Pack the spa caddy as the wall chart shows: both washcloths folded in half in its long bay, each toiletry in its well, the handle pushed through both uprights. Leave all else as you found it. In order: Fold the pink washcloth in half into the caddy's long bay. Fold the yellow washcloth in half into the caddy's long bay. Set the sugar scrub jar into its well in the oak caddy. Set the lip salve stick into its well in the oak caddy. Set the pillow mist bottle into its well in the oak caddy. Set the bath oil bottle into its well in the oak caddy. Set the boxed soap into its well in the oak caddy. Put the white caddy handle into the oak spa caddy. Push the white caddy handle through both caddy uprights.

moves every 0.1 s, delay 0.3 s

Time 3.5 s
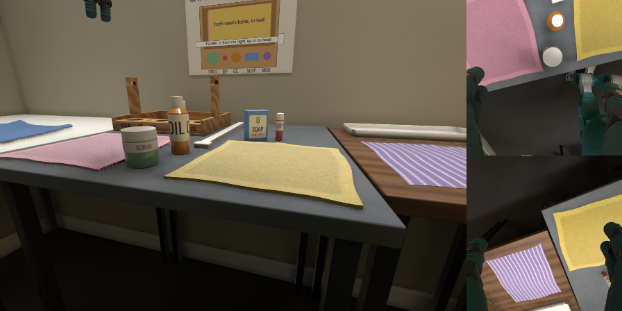C517 R535474292500600500417500556126t500425646i512574647m488574647e597429252 L459473345501600500583499444126t500575645i512426647m488426647e399427301 E535517

hold
R500498500e500503503 L500498500
R500492500e501506507 L500492500e497500505
R500484499e500503509 L499484499e495498509
R499478499501500499500e498497508 L499477500501500500500e495493509
R500473500e496492507 L500472499e497489508
R500474500e496489504 L500474499e499487507
R500478500e497488502 L500478500500500499500e499487505
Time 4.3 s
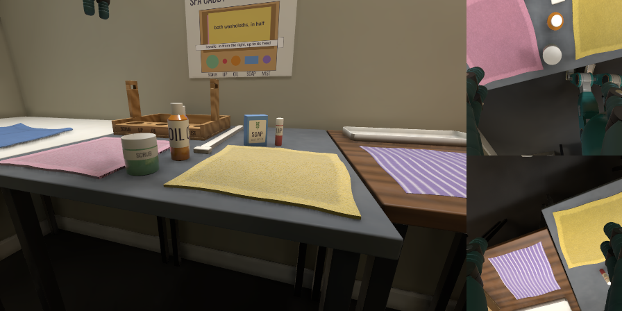C517 R533463290501600500418500557126t500425646i512574647m488574647e595426252 L457463344501600500582500443126t500575645i512426647m488426647e396422303 E535517

R500480500e497487501 L500480500e499486504
R500480500e497486500 L500480500e499483503
R499479499e497484499 L500479500e500478500
R500480499e497484498 L500480500e500474497
R500479500e496485498 L500479500e501468493
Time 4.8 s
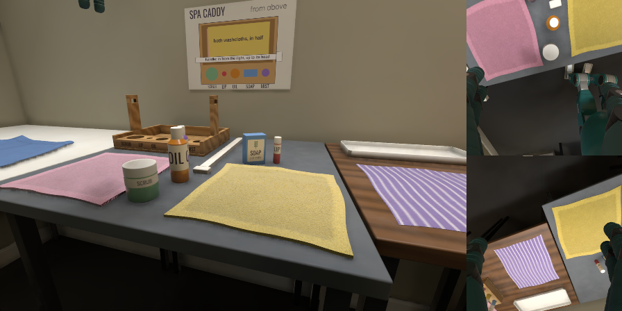C517 R535461287501600501418500557126t500425646i512574647m488574647e595430250 L459461341502600501582499443126t500575645i512426647m488426647e397425302 E535517

R500481501e496486498 L501480500e502464490
R501487501e497490497 L502487501499500501500e503464490
R501496501499500501500e498500499 L502497502e504477495
R501502501e500507502
Re500507503 L500503501
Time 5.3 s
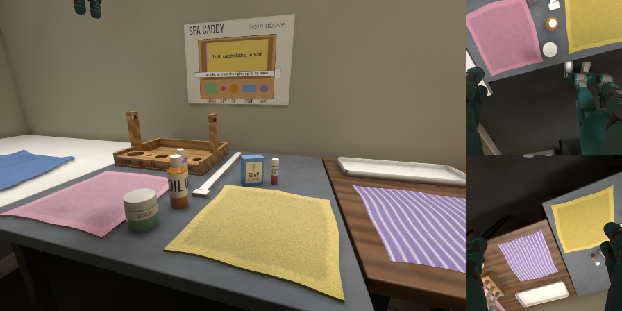C516 R533466286501600501418500557126t500425646i512574647m488574647e590438249 L457466341501600500582499443126t500575645i512426647m488426647e396423299 E535517

R500498500
hold
hold
E505506
E514516
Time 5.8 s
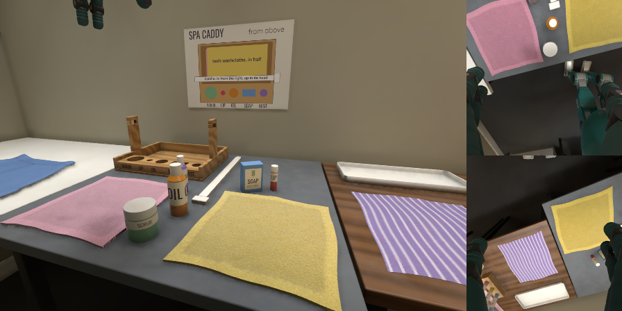C516 R533473285500600500418500557126t500425646i512574647m488574647e591445248 L457472339501600500582499443126t500575645i512426647m488426647e397427297 E535517

L500499500 E520523
E516519
hold
hold
hold
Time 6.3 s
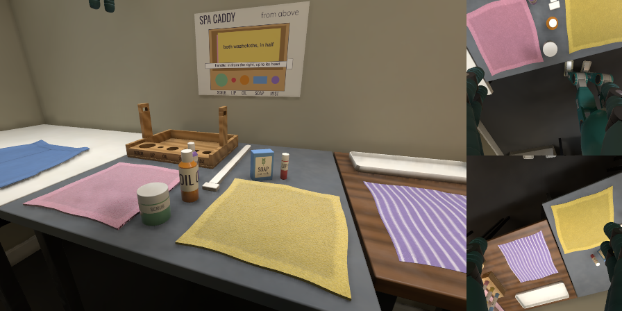C519 R536468284500600500420500561126t500425646i512574647m488574647e592441244 L463468341501600500580499439126t500575645i512426647m488426647e401422302 E538521

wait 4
B501502501
B503505504
B505510507
R499500502 B506514510
B508517513
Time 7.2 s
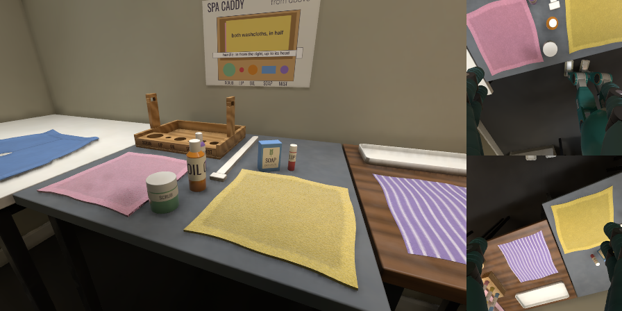C522 R536470282500600500422500562126t500425646i512574647m488574647e591443243 L464470342501600500578499438126t500575645i512426647m488426647e401425304 E539522

B510521515
B511524517
B513527520
B514529522
B515532524
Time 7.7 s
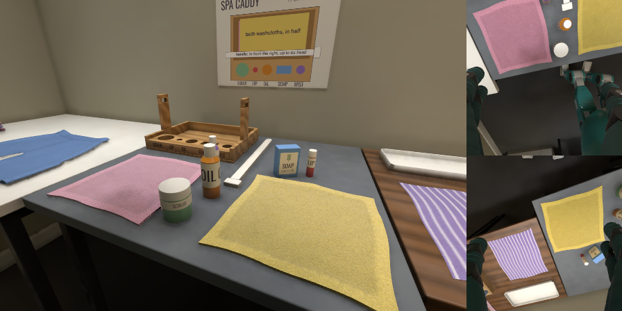C521 R534468286500600500422500562126t500425646i512574647m488574647e588441248 L462468345501600500578499438126t500575645i512426647m488426647e397423308 E539522

B516534525
B517536526
B517537527
B517538528
B517539528
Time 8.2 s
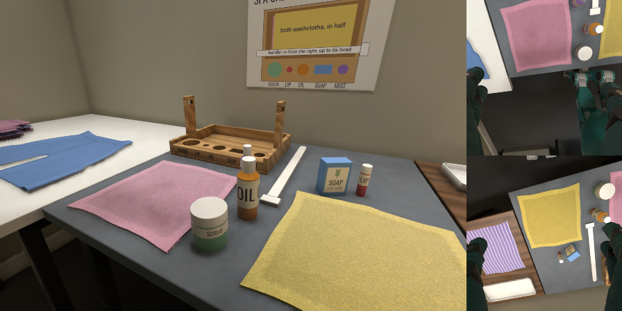C521 R535470283500600500421500561126t500425646i512574647m488574647e589443246 L462470341501600500579499439126t500575645i512426647m488426647e397425303 E539522

B518539528
B518538528
B517538528
B517536527
B516535525
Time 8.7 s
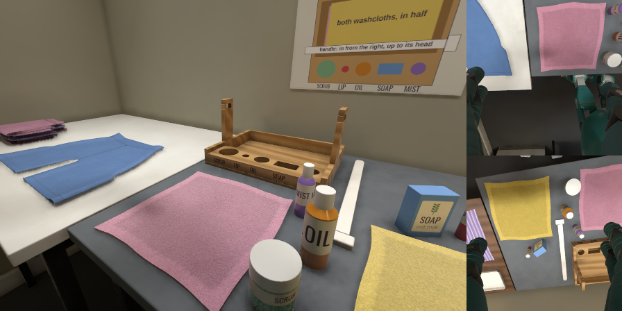C522 R537469286500600500421500561126t500425646i512574647m488574647e591441249 L465468345501600500579499439126t500575645i512426647m488426647e400423307 E539522

B515533524
B514531523
B513528521
B512525518
B511521515
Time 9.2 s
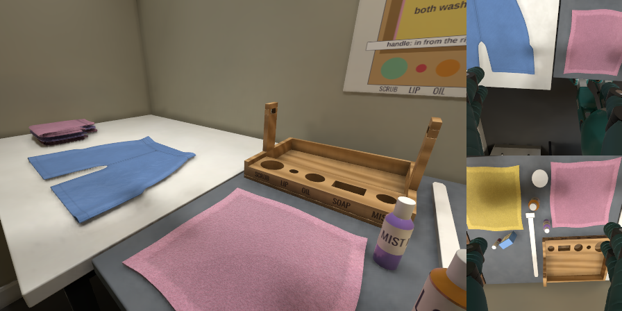C521 R534468289500600500420500560126t500425646i512574647m488574647e589440252 L461467346501600500580499440126t500575645i512426647m488426647e397422306 E539522

B509518513
B507515511
B505511508
B503507506
hold
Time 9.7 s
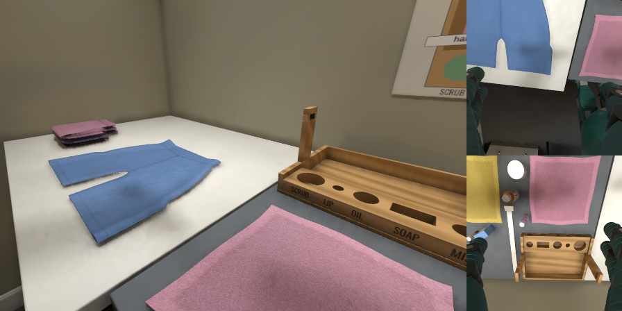C522 R535470285500600500421500562126t500425646i512574647m488574647e589443245 L463470344501600500579499438126t500575645i512426647m488426647e399424306 E539522

hold
hold
hold
hold
hold
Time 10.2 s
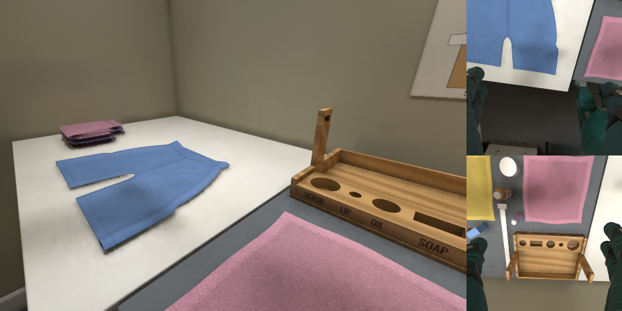C521 R536470284500600500422500563126t500425646i512574647m488574647e591442243 L465469344501600500578499437126t500575645i512426647m488426647e402424307 E539522

E487501
E460504
E425507
E395509
E376510
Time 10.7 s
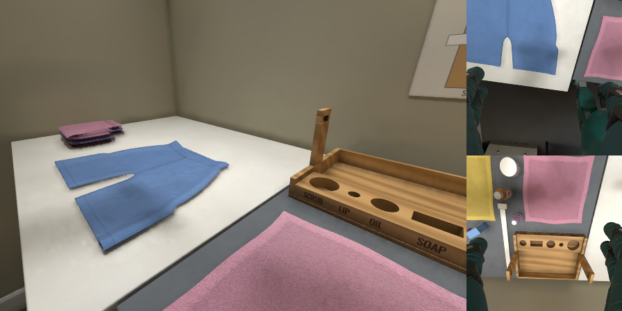C521 R536470285500600500422500563126t500425646i512574647m488574647e590442243 L465469345501600500578499437126t500575645i512426647m488426647e401424307 E537522

E374510
E388509
E417507
hold
hold
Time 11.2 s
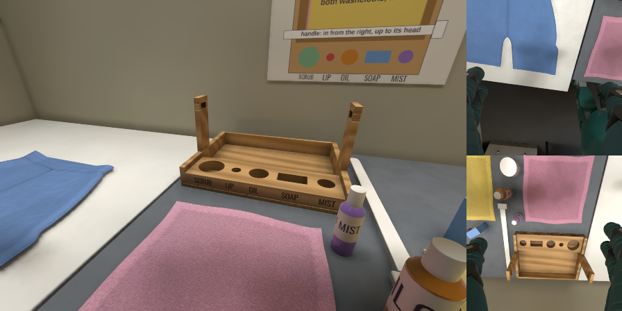C524 R508468293500600500402500521126t500425646i512574647m488574647e575441281 L417468314501600500598499479126t500575645i512426647m488426647e378422251 E504525

hold
hold
hold
hold
hold
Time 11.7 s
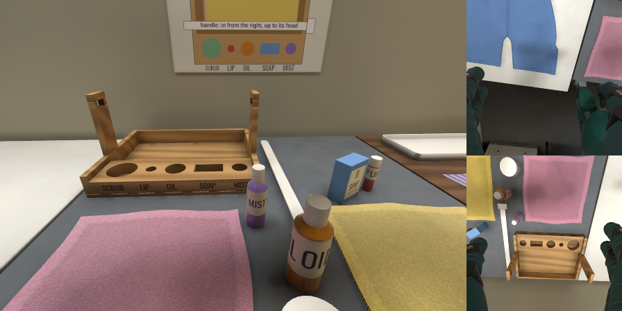C526 R482467291500600500401500486126t500425646i512574647m488574647e549440303 L389467279501600500599499514126t500575645i512426647m488426647e374421207 E491526

hold
L499502500
L497505499500502500500
L496509499500504499500e495508497
L495514498500505498500e493510497
L494519498500506498500e491514497
L495523499501509498500e489518498
L498528501500511498500e488522501
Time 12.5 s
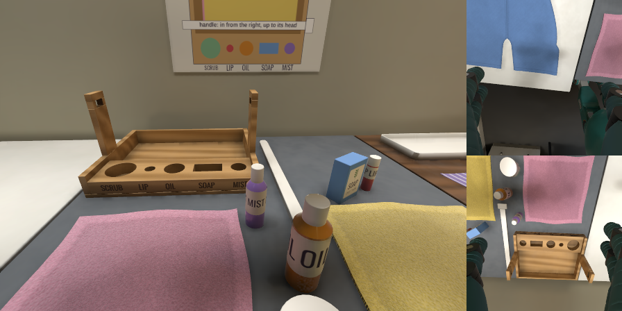C526 R482467291500600500401500485126t500425646i512574647m488574647e549440303 L388471278502600500599498510126t500575645i512426647m488426647e372425206 E491526

L501531503500514498500e488523504
L506534504500516498500e488525507
L513536505501519497500e488527510
L519537507501522497500e489529513
L525536510501524498500e492526520
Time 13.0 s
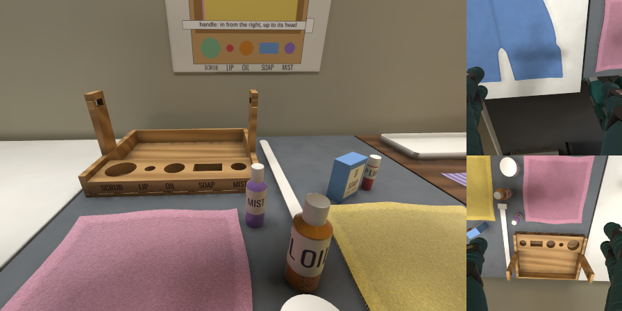C526 R482467291500600500401500485126t500425646i512574647m488574647e549440303 L388486279506600500599494487126t500575645i512426647m488426647e366436207 E491526

L531535511501526499500e495523525
L535532510501528499500e498521529
L538529508501529499500e500520530
L540525507502529500500e503514532
L540522505503529501500e506510532
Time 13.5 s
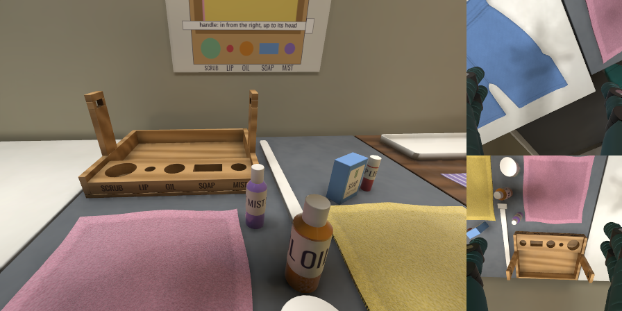C526 R482467291500600500401500485126t500425646i512574647m488574647e549440303 L403506284509600498581491443126t500575645i512426647m488426647e362451219 E491526

L538517503503528502500e507505530
L534515501502527502500e508503528
L531512500502525502500e510502528
L527509498502522503500e510500525
L521509497502519503500e509499520
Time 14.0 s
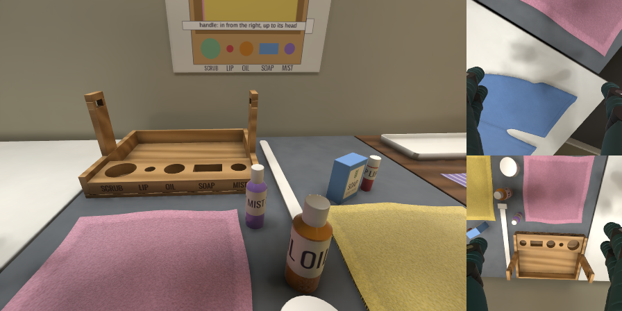C526 R482467291500600500401500485126t500425646i512574647m488574647e549440303 L424517286506600497540495408126t500575645i512426647m488426647e365456237 E491526

L516504498502515502500e509495515
L512505497501511501500e507496511
L507502498501507501500
L503502499
L501500500500501500500
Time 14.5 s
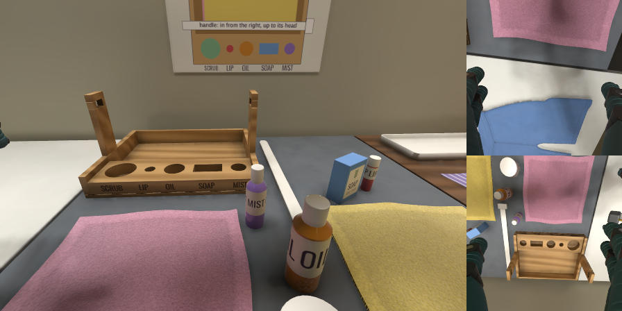C526 R482467291500600500401500485126t500425646i512574647m488574647e549440303 L435521284500600500508500400126t500575645i512426647m488426647e370455247 E491526

hold
hold
hold
R500503500500502500500t500508500i500492500m500492500 L500501500t500492500i500509500m500509500
R501507500500505500500t500512500i500488500m500488500e506498500 L501502500t500488500i500512500m500512500
R502514499500509500500t500511500i500489500m500489500e511493499 L501503500t500489500i500511500m500511500
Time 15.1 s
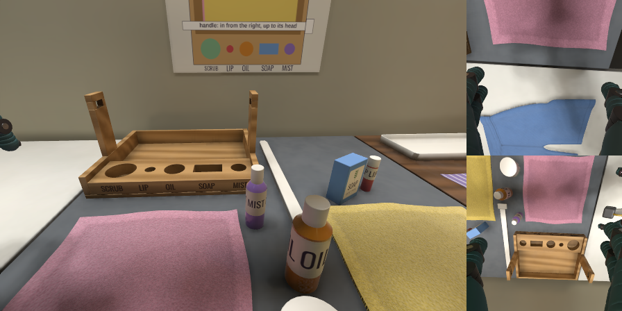C526 R482467291500600500401500485126t500425646i512574647m488574647e549440303 L436521284500600500504500400126t500575645i512426647m488426647e370455248 E491526

R503519499500512500500t500509499i500490499m500490499e513493499 L502503500t500491499i500511499m500511499
R504524499500515500500t500507500i500489500m500489500e514494499 L503504500t500493500i500511500m500511500
R504526499500517500500t500506500i500489500m500489500e514495499 L504506501t500494500i500511500m500511500
R504527499500517501500t500506500i500488500m500488500e513496499 L505508501t500494500i500512500m500512500
R505528499500517501500t500507500i500489500m500489500e510503501 L505509501t500493500i500512500m500512500
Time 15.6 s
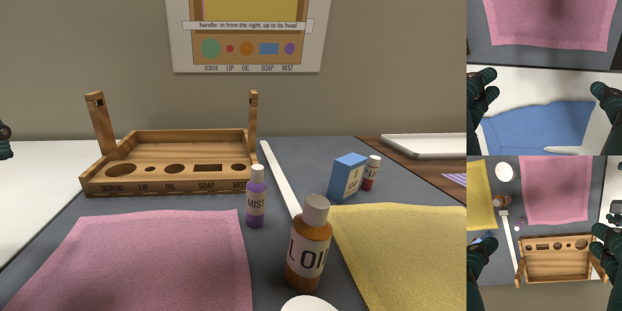C526 R483476291500600500400500504099t500441646i512557647m488557647e554437303 L437522284500600500505500400099t500560646i512444647m488444647e371456249 E491526

R505527499500517500500t500507500i500489500m500489500e507509503 L506510501t500492500i500512500m500512500
R504527499499518500500t500508500i500489500m500489500e506510503 L507511501t500492500i500511500m500511500
R504528498500518500500t500508500i500495500m500495500 L508512501t500491500i500505500m500505500
R505528498500517500500t500509500i500495500m500495500 L509512502t500491500i500504500m500504500
R505528499500517500500t500509500 L510513501t500491500
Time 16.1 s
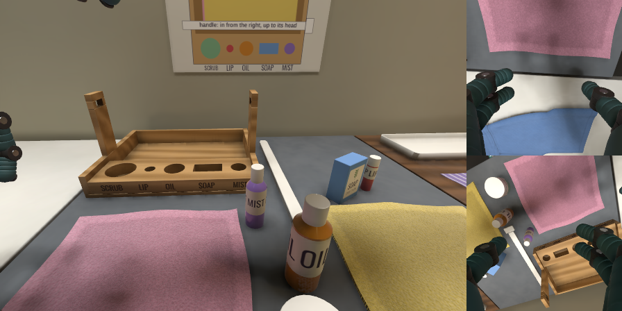C526 R485491290500600500407500536073t500450646i512540647m488540647e559439304 L440528284500600500504500400071t500549646i512461647m488461647e373459252 E491526

R505527499500517500500t500504500i500499500m500499500e504517504 L510513502t500501500i500502500m500502500
R505527498500517500500t500504499i500494499m500494499 L510513502t500496499i500507499m500507499
R505528498500517500500t500503500i500499500m500499500 L510513501t500497500i500501500m500501500
R505527499500517501500t500506499i500496499m500496499 L509512501500499500500t500494499i500503499m500503499
R505527499500518500500t500502500i500502500m500502500 L508512501t500497500i500497500m500497500
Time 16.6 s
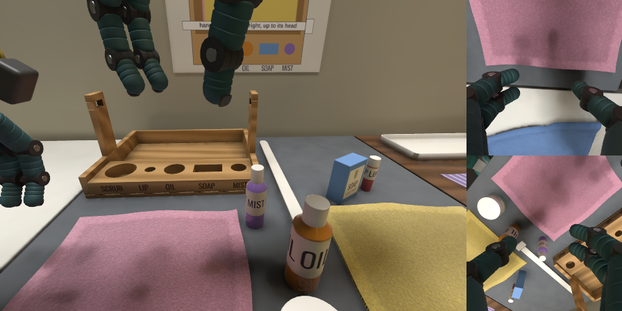C526 R488506289500600500424500565058t500460646i512535647m488535647e561447305 L445535285500600500504500400059t500542646i512466647m488466647e376465258 E491526

R505527499500518500500t500501500 L506512501i500498500m500498500
R505528498500517500500 L504513501
R505528498500517500500i500501500m500501500 L502513500
R505527499500517500500 L501513500
R504527499500518500500 L500512500
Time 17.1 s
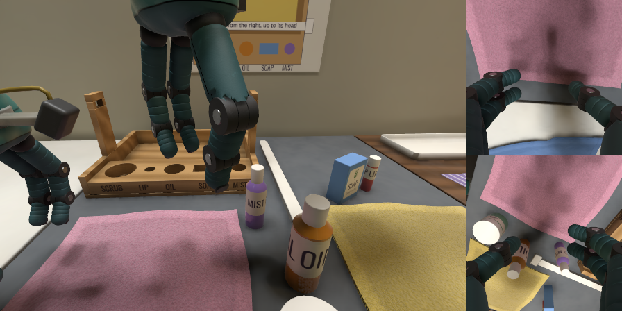C526 R491521288500600500449500586054t500464645i512535646m488535646e563455306 L449542286500600500505500400054t500536645i512466646m488466646e379470261 E491526

R503528499500518500500 L500511500
R503528499500517500500 L500509500
R502528500500516500500e500515500 L500507500
R502528500501514500500e499515500 L500506500
R501527500501510501500e499516499 L500505500e501499502
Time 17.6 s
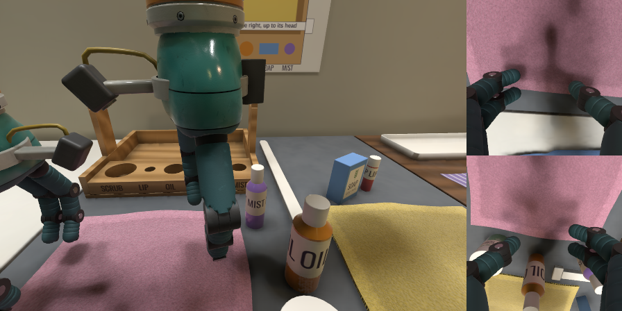C526 R493537288500600499480501598054t500464645i512535646m488535646e564465307 L449548286500600500505500400054t500536645i512466646m488466646e380474261 E491526

R500522500500505500500 L500503500
R500515500 L500501501500500500500
R500508500
R500503500
hold
